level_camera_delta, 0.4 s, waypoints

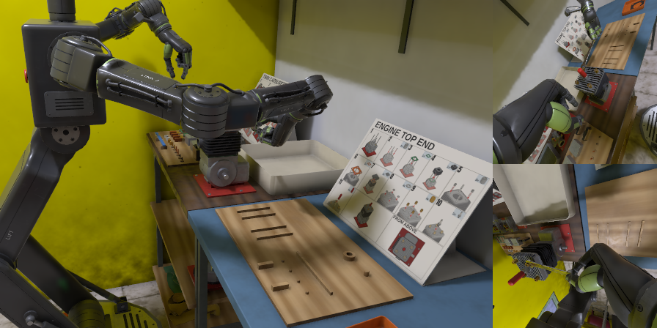R 39 311 1110, -84 16 53, 24 97 9, 0, tips 20 39 124, 17 49 124, 6 46 62, -11 43 55, -22 42 51. L -210 217 1371, 0 100 1, -96 0 29, 10, tips 15 -29 124, 15 -65 126, 6 -44 74, -10 -40 66, -22 -39 60. Base. Camera 559, 2 35 94, 100 -4 0

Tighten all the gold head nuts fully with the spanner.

R517501510500487499501t496540476i508464474m500500500r500500500l501501499 L500500501500500500499t500500500i500500500m500501499r500501499l500500500 B500500500
